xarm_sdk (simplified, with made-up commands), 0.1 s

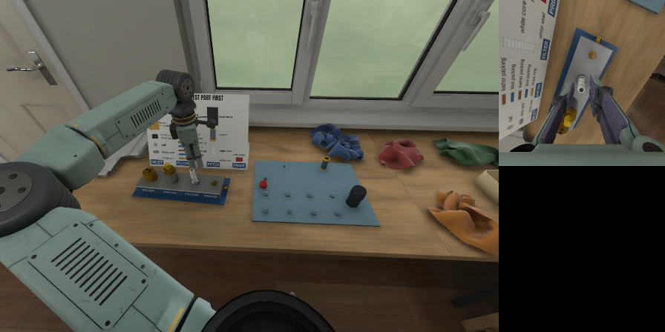R 674 303 882, 1 0 -100, -88 -48 0, 26. Base. Camera 236 18 1320, 70 16 -69, 22 -98 0
arm.set_servo_cartesian([673.6, 302.9, 881.8, -179.8, -0.2, -61.6])
arm.set_gripper_position(187)
base.move(0.0, 0.0, 0.0)

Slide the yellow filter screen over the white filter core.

arm.set_servo_cartesian([696.3, 252.6, 880.8, -179.8, -0.2, -61.8])
arm.set_gripper_position(258)
